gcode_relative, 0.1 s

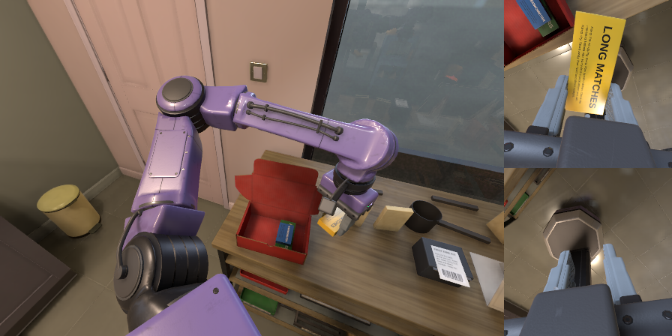R 408 -190 1125, 0 0 -100, 0 -100 0, 36. L 411 191 1122, 0 0 -100, 0 -100 0, 44. Base. Head 55 42. Camera 97 69 1535, 43 61 -67, 82 -57 0

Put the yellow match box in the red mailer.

T1 G91 G1 X0.3 Y0.4 Z0.2
T2 G91 G1 X0.0 Y0.0 Z0.0 A0.0 B0.0 C0.0 S42.9
M100 (base) 1.3 0.0 3.0
